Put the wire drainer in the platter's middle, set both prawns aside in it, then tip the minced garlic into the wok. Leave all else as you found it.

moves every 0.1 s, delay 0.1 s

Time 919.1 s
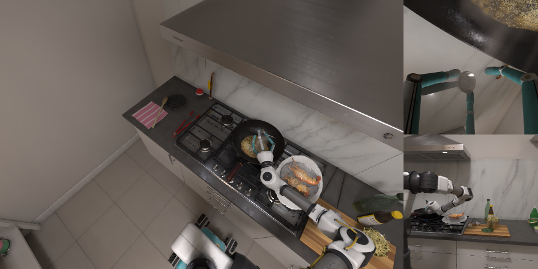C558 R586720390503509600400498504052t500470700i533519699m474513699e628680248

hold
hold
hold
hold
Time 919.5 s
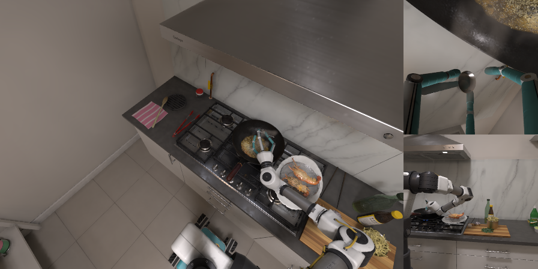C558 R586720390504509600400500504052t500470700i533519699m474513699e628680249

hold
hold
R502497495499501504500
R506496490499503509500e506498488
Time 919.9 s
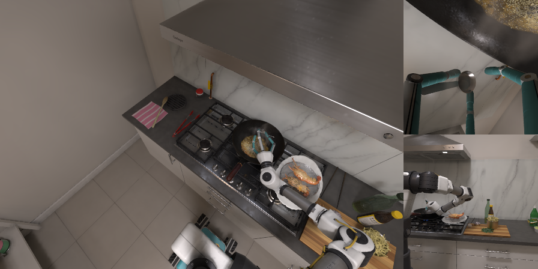C558 R586720390504509600400499504052t500470700i533519699m474513699e628680248

R510494483498505515500e509497481
R512492478497506519500
R514491476497507522500
R515491475497507523500
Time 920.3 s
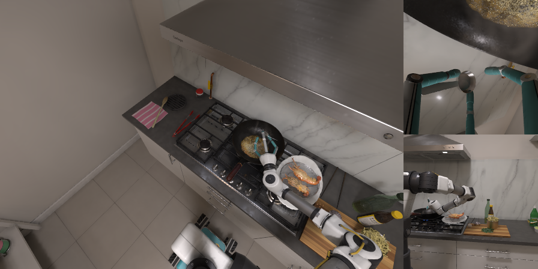C558 R591718384508513599403479511052t500470700i533519699m474513699e632679241

R516491475497507523500
R517491474497507522500e510494470
R517492473497507522500
R518492471497508522500
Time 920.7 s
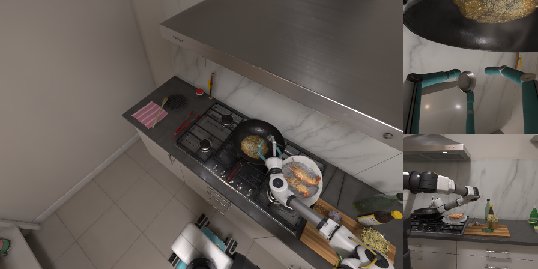C558 R597716375512520597413454520052t500470700i533519699m474513699e635678231

R519493470497508522500
R521493468498509522500
R522493466498509522500e506494459
R523494464498510522500e505493458
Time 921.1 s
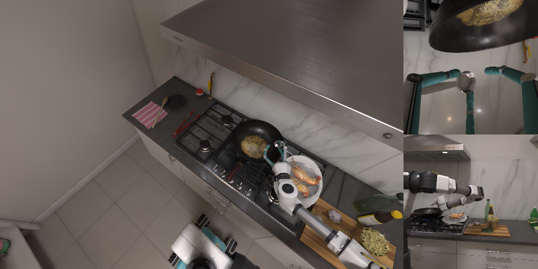C558 R605715364515526595431434529052t500470700i533519699m474513699e637677219

R525494463498510521500e504491455
R526495462499510521500e502492453
R526496461499510521500
R526496460499511521500
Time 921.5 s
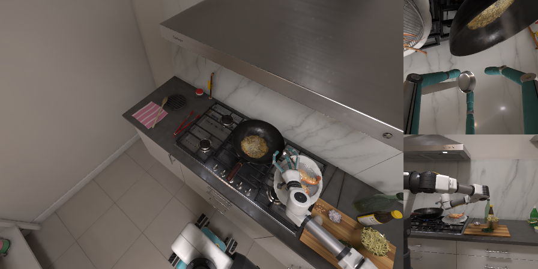C558 R614713351519532593454420537052t500470700i533519699m474513699e638674204

R527497460499511521500
R527498460499511521500
R527500460499512521500
R527501459499512521500
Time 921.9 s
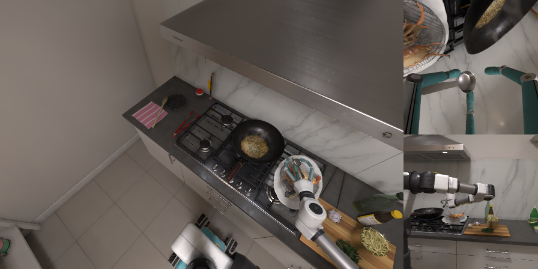C558 R624714337522539590481412543052t500470700i533519699m474513699e636671189

R527502459500512520500
R527503459500513520500
R528505459500513520500
R528505459500513520500
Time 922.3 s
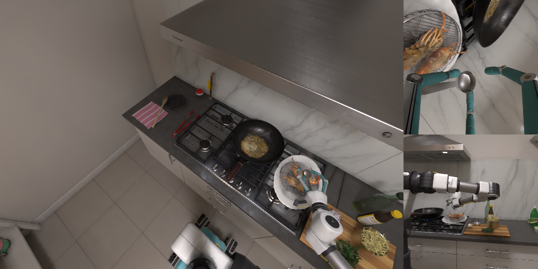C558 R634715323525545586509411544052t500470700i533519699m474513699e632668174

R528506459500513520500
R528507459501514519500
R527509460501514519500
R527511460501514519500
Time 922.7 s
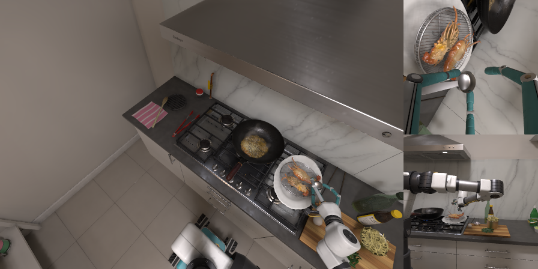C558 R645719309527550582536416539052t500470700i533519699m474513699e626663161

R526513461501515519500
R526515462501515519500
R525518464501515518500
R524520465501515518500
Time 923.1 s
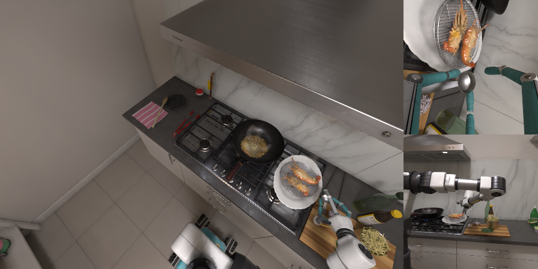C558 R654724296529555578561426530052t500470700i533519699m474513699e621659153

R524523465501516518500
R523524465501516518500
R523525466501516518500
R523525466501516517500
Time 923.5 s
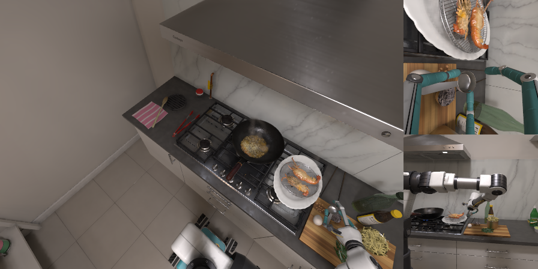C558 R663733284531561573579441516052t500470700i533519699m474513699e618657149

R523526466501517517500
R522529467501516517500
R518535473501513514500
R514540481501510510500
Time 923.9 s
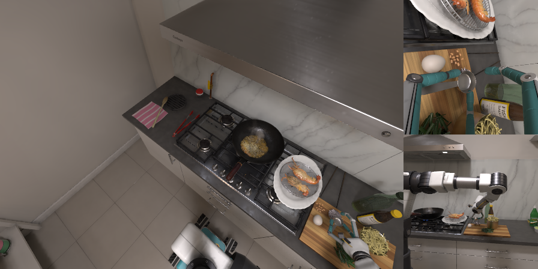C558 R671744273531566569591458499052t500470700i533519699m474513699e616656147

R507541490
R503537495500503502500
R498528499
R497519499
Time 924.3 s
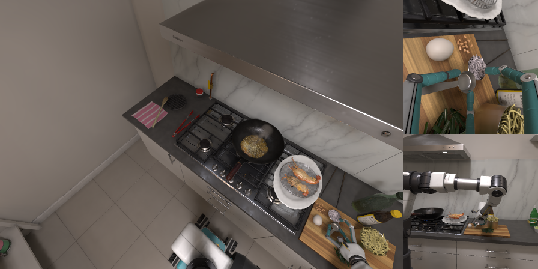C558 R673757270532567567592462494052t500470700i533519699m474513699e619661151

R497509500
hold
R498498500500499501500
hold
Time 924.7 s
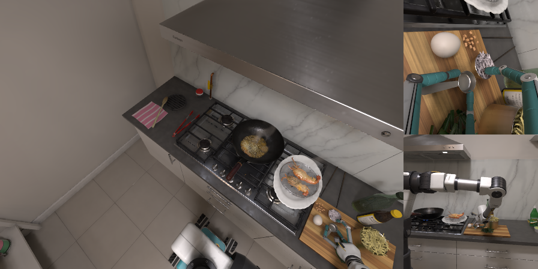C558 R673761270531567567593463494052t500470700i533519699m474513699e620662152

hold
hold
hold
hold
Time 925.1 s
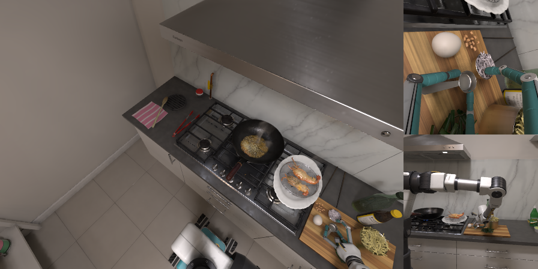C558 R673761270531567567593463495051t500471700i533519699m474513699e620662152

Rt500502500m501501501
Rt500501500m500501500
Rt500499500m500499500
Rt500498500i501501500m499499499
